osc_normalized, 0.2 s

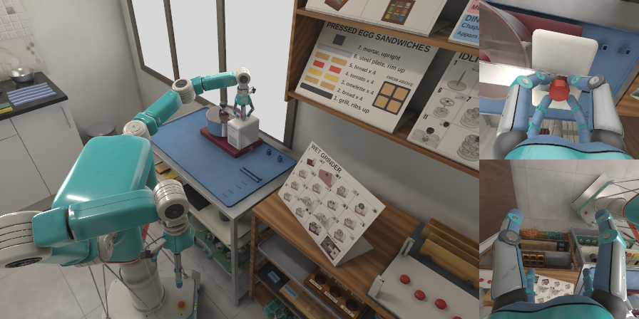R 315 -366 336, 0 0 -100, 0 100 0, 126, tips 0 -73 123, 72 0 123, 0 72 123, -72 0 123. L 526 553 213, 1 0 -100, 100 6 1, 38, tips 0 25 123, 25 0 123, 0 -26 123, -26 0 123. Base. Camera 443 -835 1035, 4 78 -63, 100 -5 0

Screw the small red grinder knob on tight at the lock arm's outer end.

[0.000, 0.000, 0.000, 0.000, 0.000, 0.000, -1.00, 0.000, 0.000, 0.000, 0.000, 0.000, 0.000, 0.000, 0.000, 0.000, 0.000, 0.000, 0.000, 0.002, 0.000, 0.000, -0.013, -0.013, 0.713, 0.40, 0.000, 0.000, 0.000, 0.000, 0.000, 0.000, 0.000, 0.000, 0.000, 0.000, 0.000, 0.000, 0.000, 0.000, 0.000]
